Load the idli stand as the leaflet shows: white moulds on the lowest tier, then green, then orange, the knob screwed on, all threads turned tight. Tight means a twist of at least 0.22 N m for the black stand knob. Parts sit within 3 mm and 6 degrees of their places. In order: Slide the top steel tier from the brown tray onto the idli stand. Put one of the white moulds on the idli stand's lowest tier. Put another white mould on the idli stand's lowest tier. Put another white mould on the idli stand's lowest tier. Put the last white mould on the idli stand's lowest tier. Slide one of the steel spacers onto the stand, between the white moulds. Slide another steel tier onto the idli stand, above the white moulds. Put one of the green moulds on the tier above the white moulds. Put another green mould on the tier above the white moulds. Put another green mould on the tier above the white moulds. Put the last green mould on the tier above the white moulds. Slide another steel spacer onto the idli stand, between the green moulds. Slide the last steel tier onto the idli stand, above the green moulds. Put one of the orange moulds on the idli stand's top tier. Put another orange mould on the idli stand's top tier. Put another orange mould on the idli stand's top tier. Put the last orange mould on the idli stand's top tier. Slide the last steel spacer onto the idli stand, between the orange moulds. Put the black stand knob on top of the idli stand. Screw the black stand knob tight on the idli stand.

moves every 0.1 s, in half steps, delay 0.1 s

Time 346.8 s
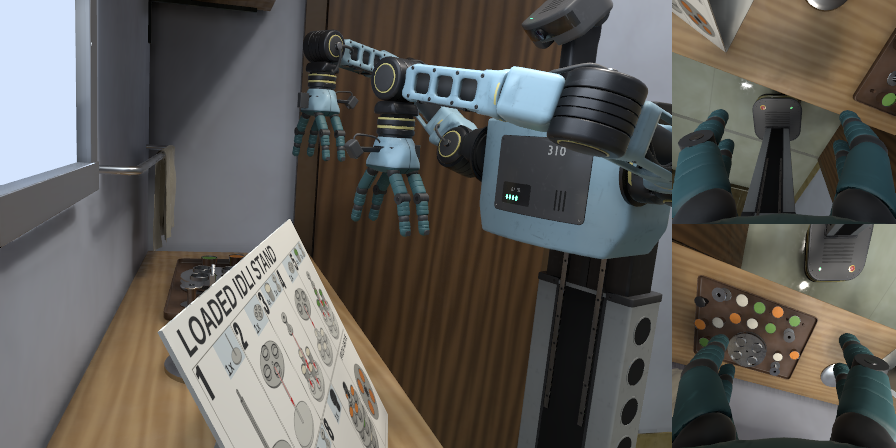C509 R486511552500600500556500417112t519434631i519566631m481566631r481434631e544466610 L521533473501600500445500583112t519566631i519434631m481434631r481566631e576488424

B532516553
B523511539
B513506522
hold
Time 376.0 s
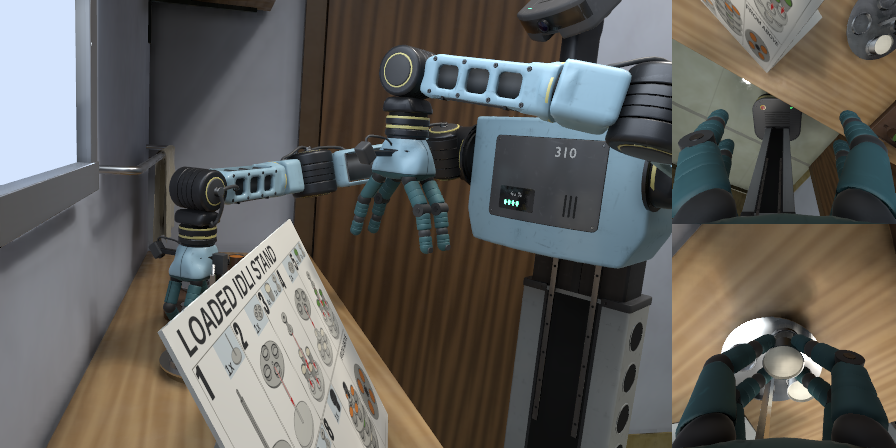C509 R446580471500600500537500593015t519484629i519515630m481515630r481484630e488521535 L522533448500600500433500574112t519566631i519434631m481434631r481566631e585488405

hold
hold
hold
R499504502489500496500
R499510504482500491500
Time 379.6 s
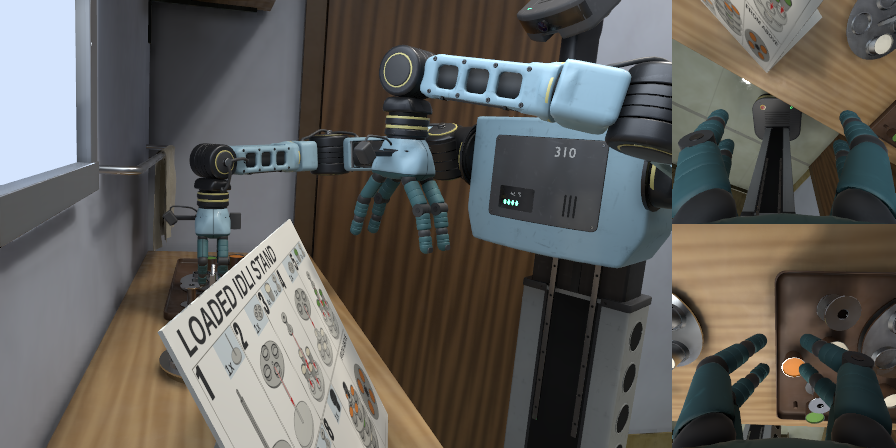C509 R442572520502600498473502596034t519475631i519524631m481525631r481475631e496512572 L522533448500600500433500574112t519566631i519434631m481434631r481566631e585488405

R513522602503460503500
R511526576501468503500
R510526550501476503500
R507518524
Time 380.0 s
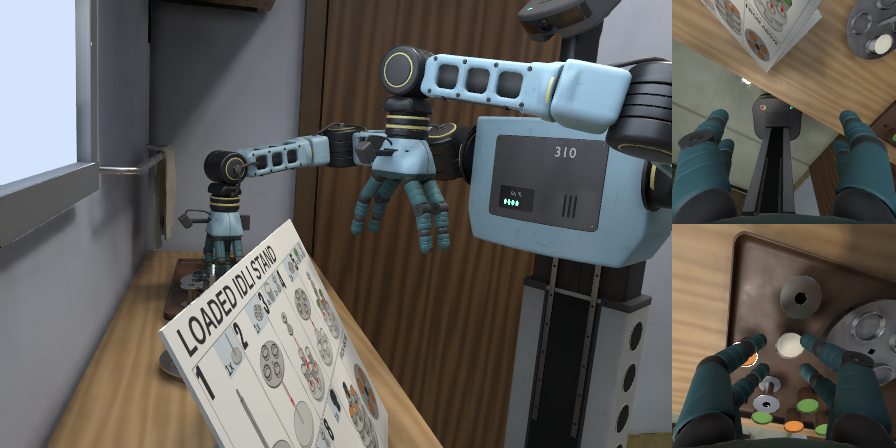C509 R444577537500600500451500587034t519475631i519524631m481525631r481475631e504507583 L522533448500600500433500574112t519566631i519434631m481434631r481566631e585488405

R505508510500494500500
R504500501500498500500
hold
hold
R503516499
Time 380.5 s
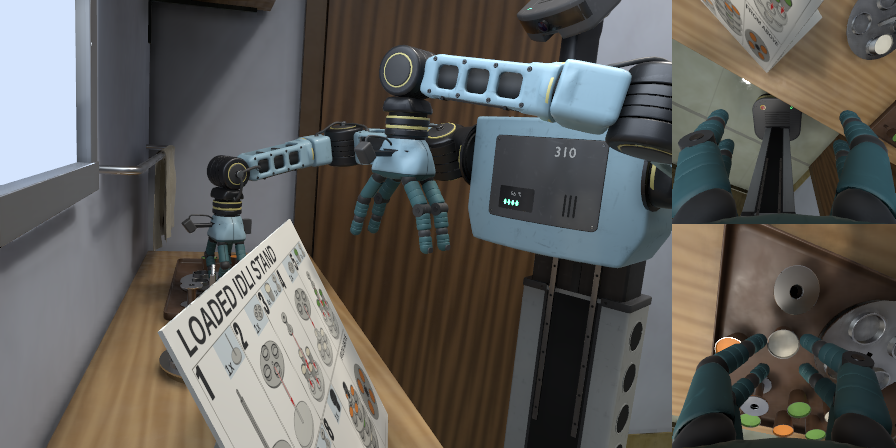C509 R445579538500600500448500586034t519475631i519524631m481525631r481475631e504507584 L522533448500600500433500574112t519566631i519434631m481434631r481566631e585488405

R503532497t500506500i500496500m500496500r500505500
R503540497
R501536498t500506499i500496500m500496500r500505500
R503522499t500505499i500496500m500496500r500505500
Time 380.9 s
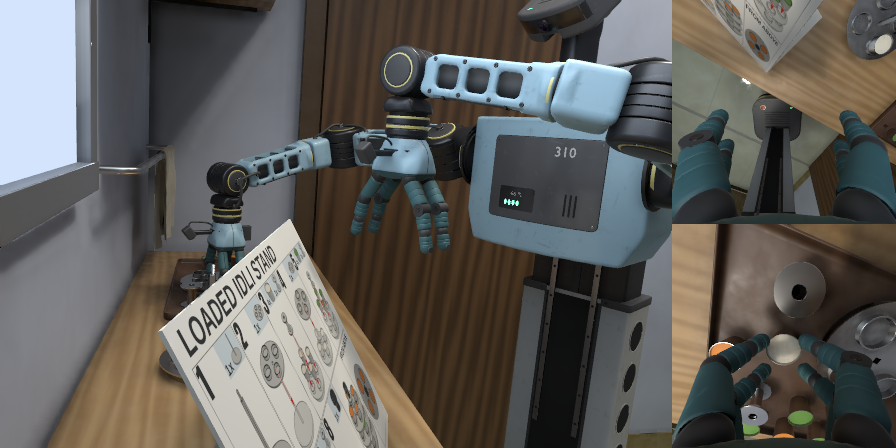C509 R445584538500600500448500586026t519480631i519522631m481522631r481479631e503508583 L522533448500600500433500574112t519566631i519434631m481434631r481566631e585488405

Rt500501500i500500501m500499500r500501500
Rt500504499i500494498m500494498r500506498
Rt500507498i500488496m500488496r500512496
R502498501t500510496i500484494m500485494r500515494
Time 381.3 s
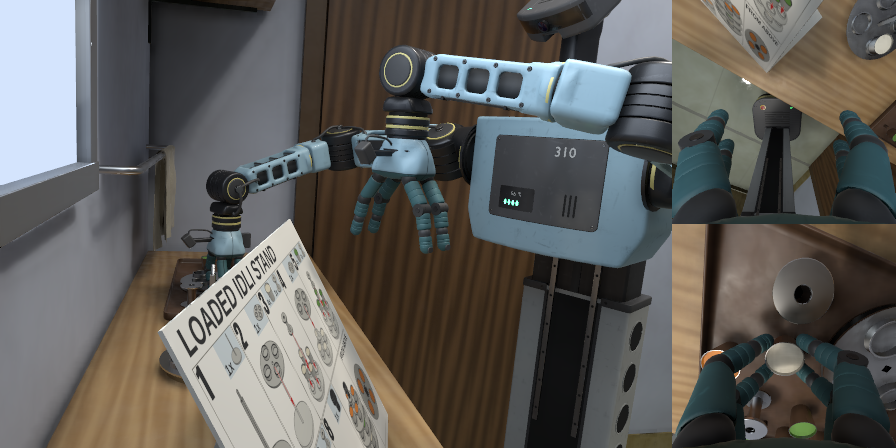C509 R445586538500600500448500586020t519483631i519519631m481519630r481482631e503509582 L522533448500600500433500574112t519566631i519434631m481434631r481566631e585488405

Ri500487495m500486495
hold
R503494499t499507498
R503474499i500487495
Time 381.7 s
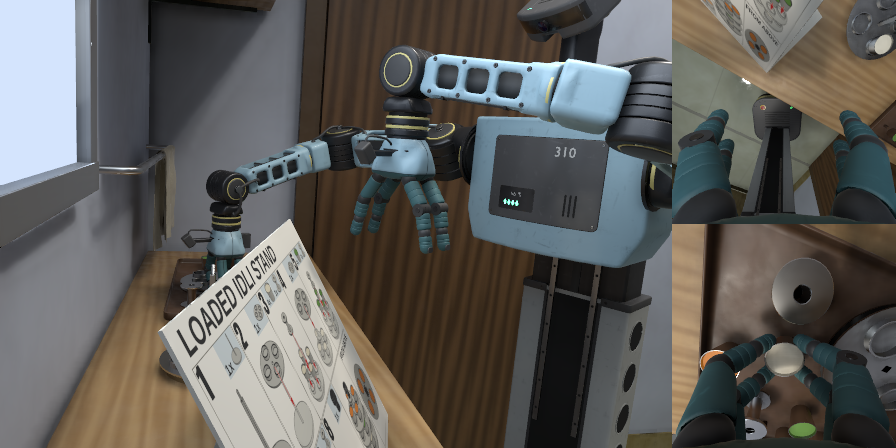C509 R444586538500600500448500586017t519485630i519518630m481518630r481484630e503509582 L522533448500600500433500574112t519566631i519434631m481434631r481566631e585488405

R504452495500498500500
R511436474500494500500
R516434448500490500500
R515438416500488500500
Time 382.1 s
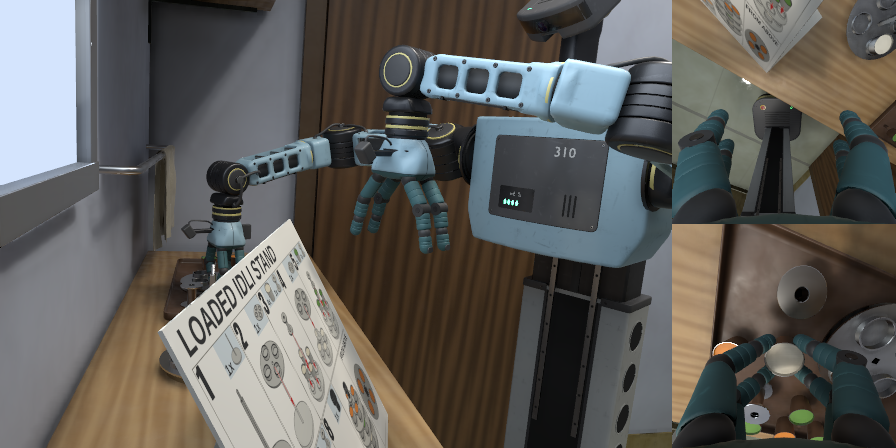C509 R445580537500600500447500585017t519484630i519517630m481518630r481484630e504507583 L522533448500600500433500574112t519566631i519434631m481434631r481566631e585488405

R511446396500486500500
R504450381500486500500
R499452379500486500500e452524421
R492452378500484500500e449518405
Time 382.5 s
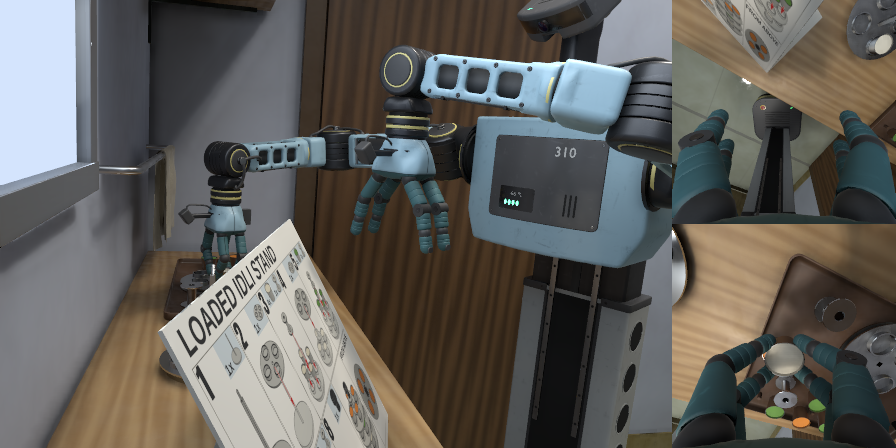C509 R446569517500600500440500580017t519484630i519517630m481518630r481484630e497512573 L522533448500600500433500574112t519566631i519434631m481434631r481566631e585488405

R490450380500484500500
R488450379500482500500
R485452380499482502500
R483454379499482502500
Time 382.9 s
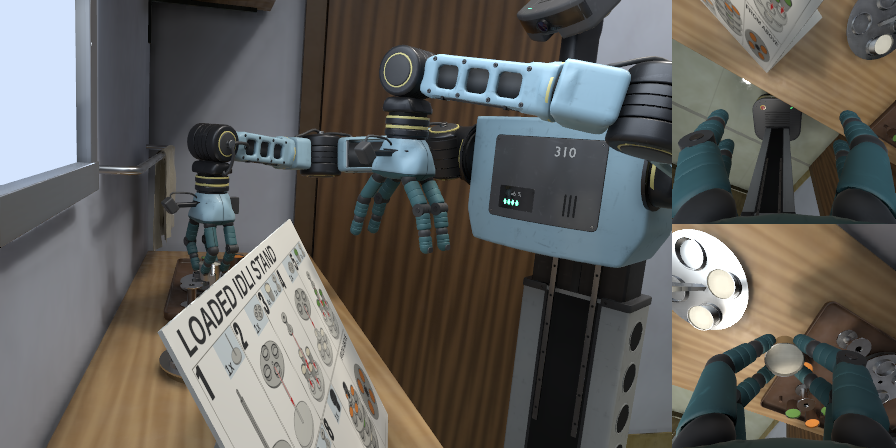C509 R444562499501600500433500574017t519484630i519517630m481518630r481484630e490513559 L522533448500600500433500574112t519566631i519434631m481434631r481566631e585488405

R481458379499480502500
R485464376499478502500
R489476375499476502500
R497500384499474504500
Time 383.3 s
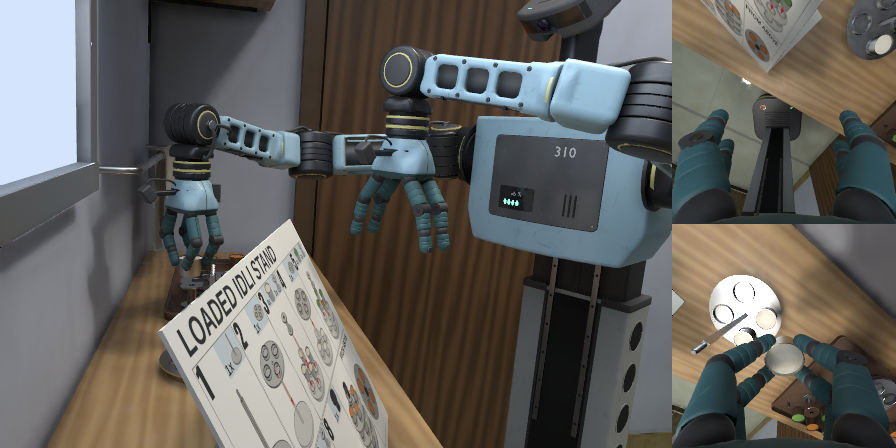C509 R441554477501600500425501566017t519484630i519517630m481518630r481484630e487512537 L522533448500600500433500574112t519566631i519434631m481434631r481566631e585488405

R506526398499472504500
R519564424499472504500
R527590448499472502500
R531608473499474502500
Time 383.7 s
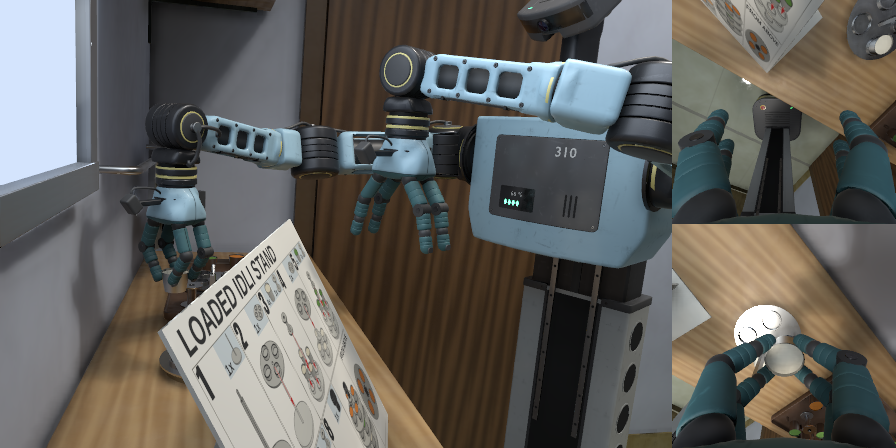C509 R442560457501600500414500551017t519484630i519517630m481518630r481484630e490512516 L522533448500600500433500574112t519566631i519434631m481434631r481566631e585488405

R527608489499478502500
R520588497497482501500
R513562500497488501500
R508532503497492501500
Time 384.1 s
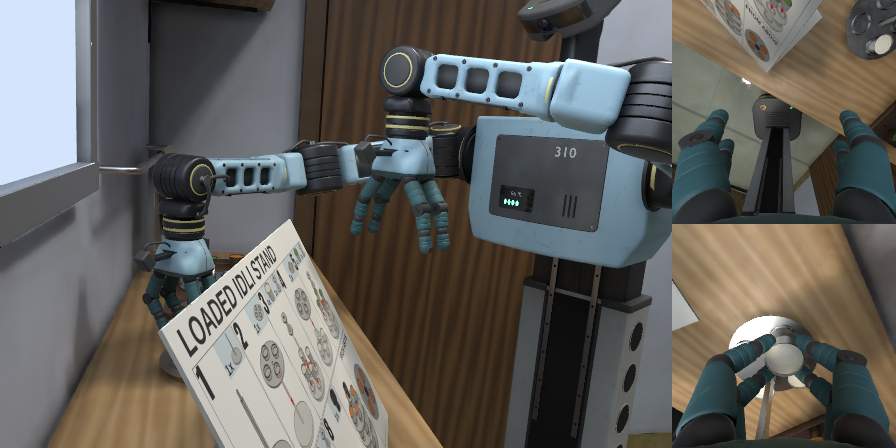C509 R445577455500600500408500539017t519484630i519517630m481518630r481484630e491519516 L522533448500600500433500574112t519566631i519434631m481434631r481566631e585488405

hold
hold
hold
hold
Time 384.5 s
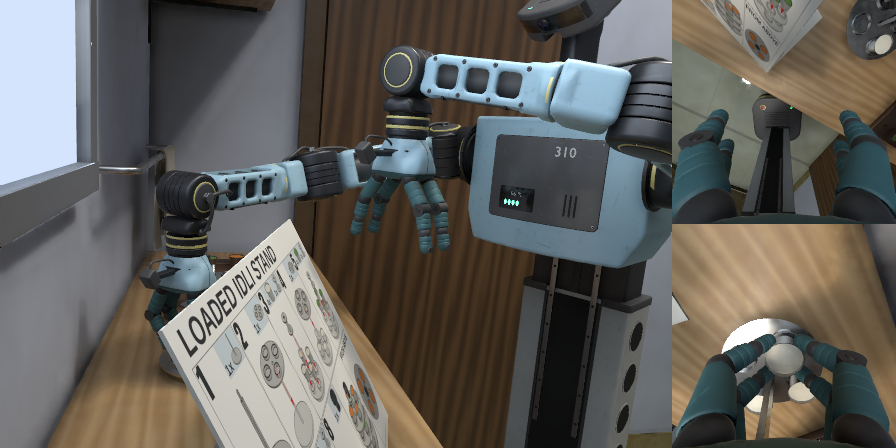C509 R446580455500600500407500537017t519484630i519517630m481518630r481484630e491520517 L522533448500600500433500574112t519566631i519434631m481434631r481566631e585488405

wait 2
R504504501
R504512501
R504518499
R504518499500498500500t500505498i500490497m500491497r500509497
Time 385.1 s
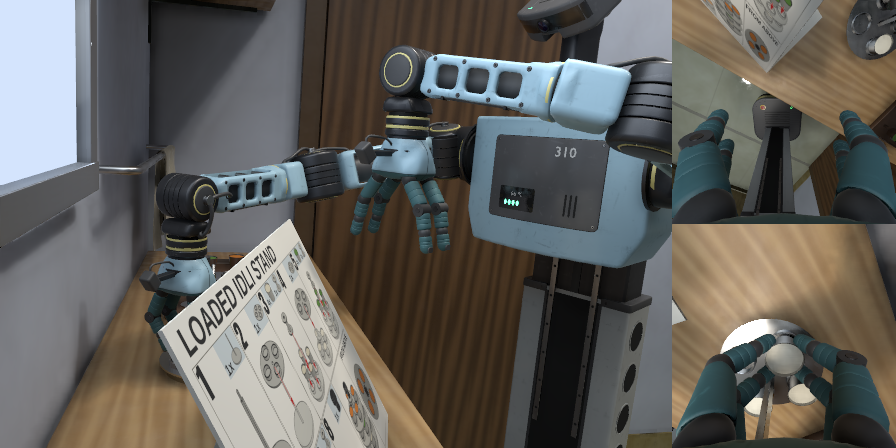C509 R446582455500600500407500537017t519484630i519517630m481518630r481484630e491521517 L522533448500600500433500574112t519566631i519434631m481434631r481566631e585488405

Rt500502499i500497499m500497499r500503499
R504504501t500499500i500501500m500501500r500499500
Rt500497500i500503500m500503500r500497500
Rt500495500i500505500m500505500r500495500
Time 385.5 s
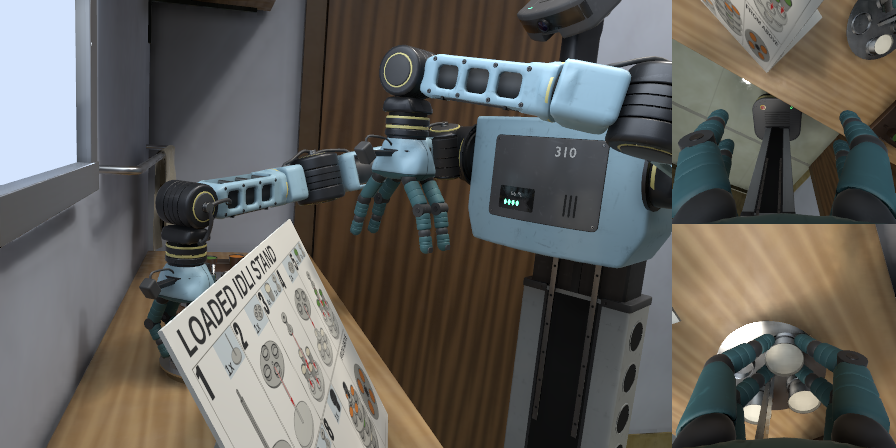C509 R446584455500600500407500536020t519483630i519519630m481519630r481482630e492521516 L522533448500600500433500574112t519566631i519434631m481434631r481566631e585488405

Rt500493500i500506500m500507500r500494500
Rt499494501i500506501m500506501r500494501
Ri500502501m500502501r500497501
hold
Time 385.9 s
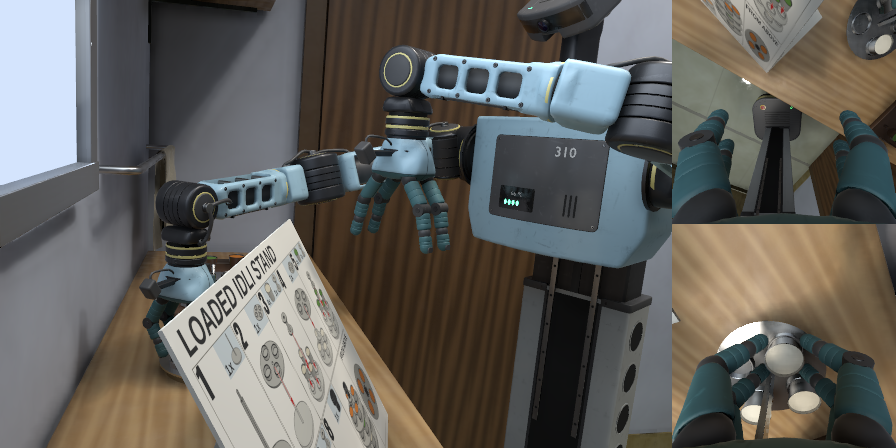C509 R446584455500600500407500536033t519476631i519525631m481526630r481476631e492521517 L522533448500600500433500574112t519566631i519434631m481434631r481566631e585488405

hold
R504472499500502500500
R506442500500506500500
R511406500500512500500
R516384503502520501500
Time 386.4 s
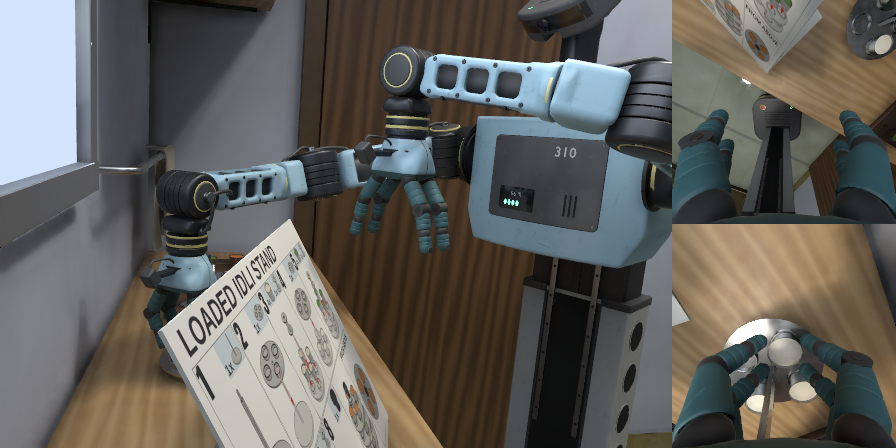C509 R446576455500600499408500539034t518475631i519525631m481525631r481475631e490518518 L522533448500600500433500574112t519566631i519434631m481434631r481566631e585488405

R523372508502526501500
R528370516502528501500
R533380539501530498500
R534398567501532498500
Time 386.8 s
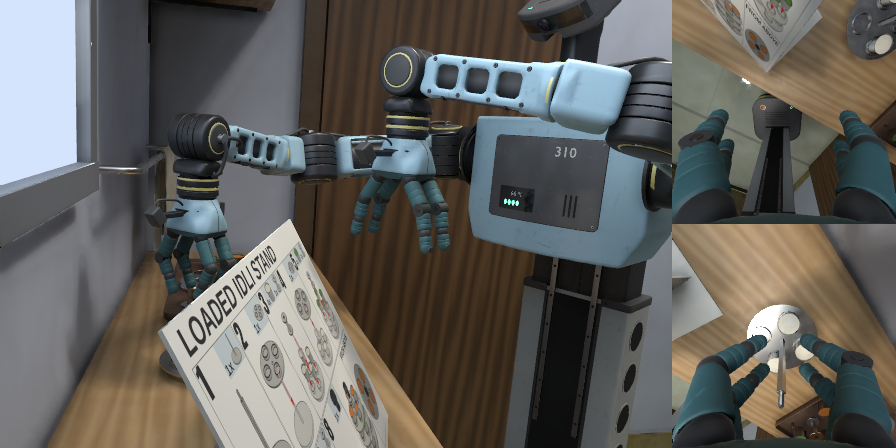C509 R450554457499600500415499553034t518475631i519525631m481525631r481475631e488511524 L522533448500600500433500574112t519566631i519434631m481434631r481566631e585488405

R525426598501532498500
R517454619501530498500
R511478631501528498500
R505496635503524497500
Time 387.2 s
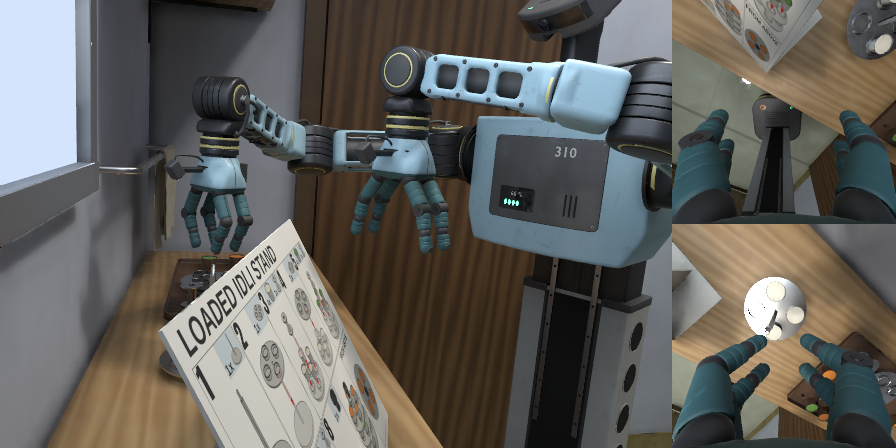C509 R453544473499600499425500567034t518475631i519525631m481525631r481475631e486509537 L522533448500600500433500574112t519566631i519434631m481434631r481566631e585488405

R502510637503522497500
R501518636503520497500
R499526635501520498500
R499530633501518498500
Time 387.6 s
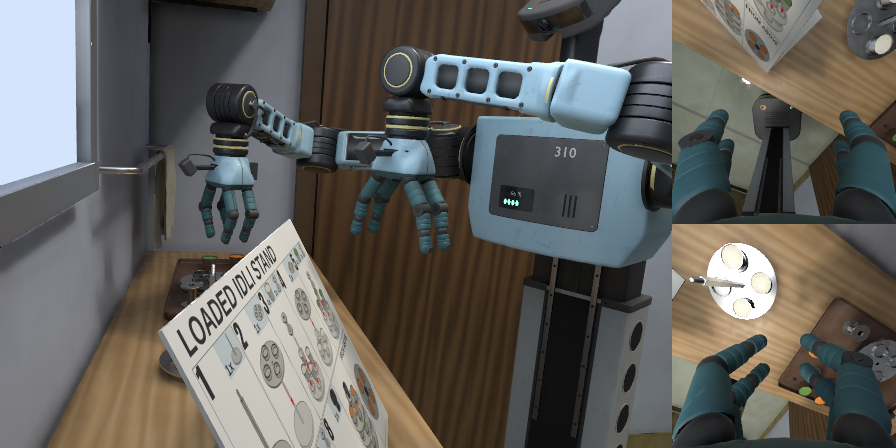C509 R453546497499600500435500576034t518475631i519525631m481525631r481475631e490510559 L522533448500600500433500574112t519566631i519434631m481434631r481566631e585488405

R499534633501518498500
R502534632501518498500
R504536631501518498500
R505538629502518501500
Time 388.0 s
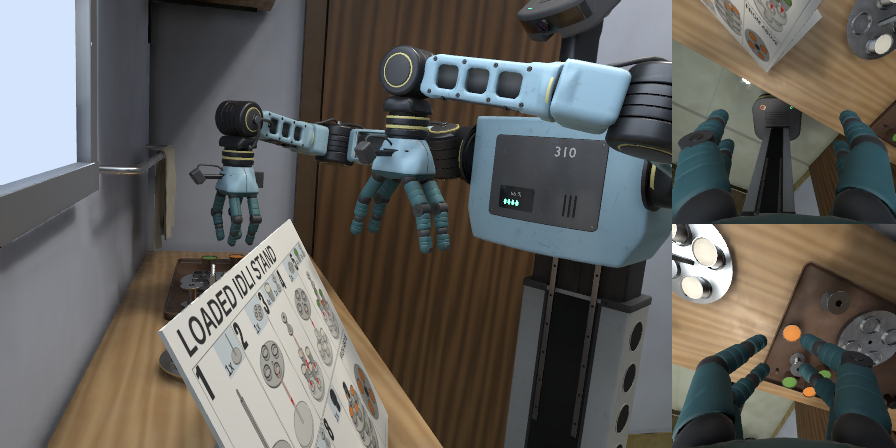C509 R453553523500600499445501583034t518475631i519525631m481525631r481475631e502506581 L522533448500600500433500574112t519566631i519434631m481434631r481566631e585488405

R508542626502518501500
R512544627502520501500
R517546625500520500500
R519548626500520500500
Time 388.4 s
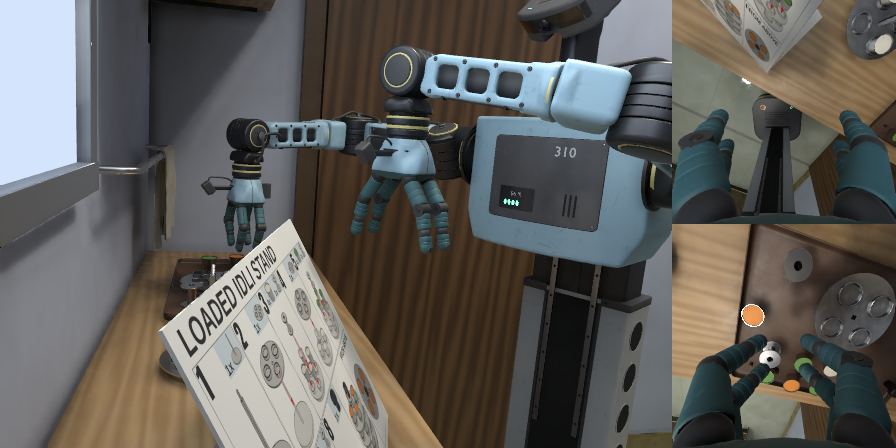C509 R454561545500600500455500589034t518475631i519525631m481525631r481475631e515499593 L522533448500600500433500574112t519566631i519434631m481434631r481566631e585488405

R524550623500520500500
R530552619502522501500e554476528
R535554610502524501500e553484525
R539554599500522500500
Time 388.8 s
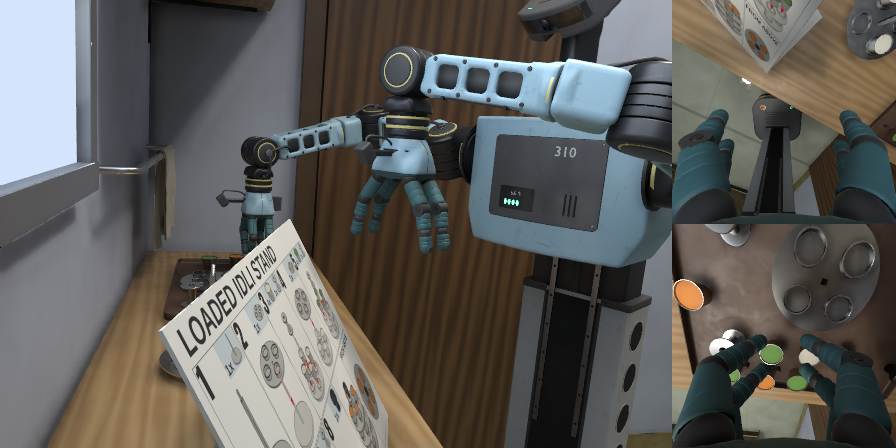C509 R458571566500600500467500594034t518475631i519525631m481525631r481475631e525494598 L522533448500600500433500574112t519566631i519434631m481434631r481566631e585488405

R535546574500518500500
R528536548500514500500
R515522522
hold
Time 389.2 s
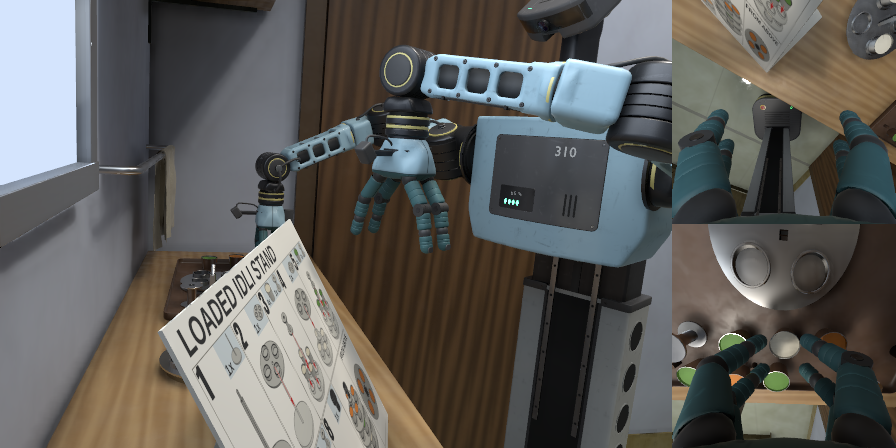C509 R463578576500600499475501597034t518475631i519525631m481525631r481475631e530493600 L522533448500600500433500574112t519566631i519434631m481434631r481566631e585488405

hold
R503498499
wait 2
R503514497
R503530492t500505500i500495500m500495500r500506500
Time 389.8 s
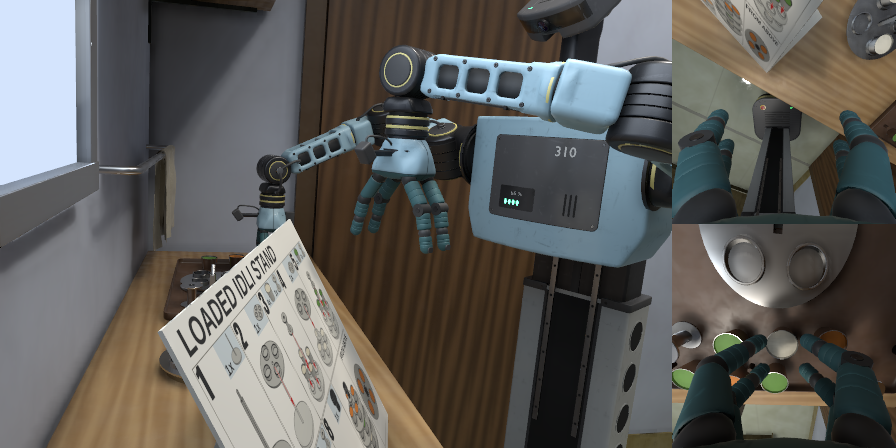C509 R463579577500600499476500597034t518475631i519525631m481525631r481475631e530493600 L522533448500600500433500574112t519566631i519434631m481434631r481566631e585488405

R503540492
R503536497t500505500i500495500m500495500r500506500
R503522499502500501500t500505500i500495500m500495500r500505500
R504510501t500502499i500496499m500497499r500504499
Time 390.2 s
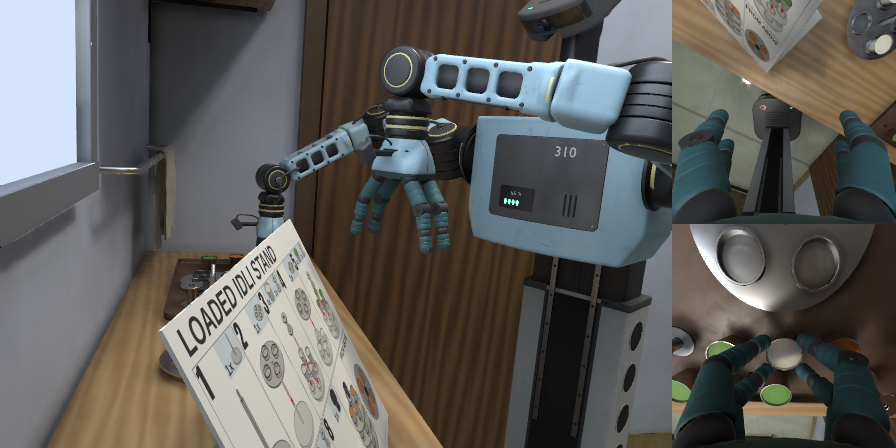C509 R463585576500600499476501597026t518479631i519521631m481521631r481480631e528494599 L522533448500600500433500574112t519566631i519434631m481434631r481566631e585488405

Rt500505498i500490497m500492497r500509497
Rt500509496i500485494m500486495r500515494
Rt500510497i500484494m500485495r500516494
Rt500509497m500487495
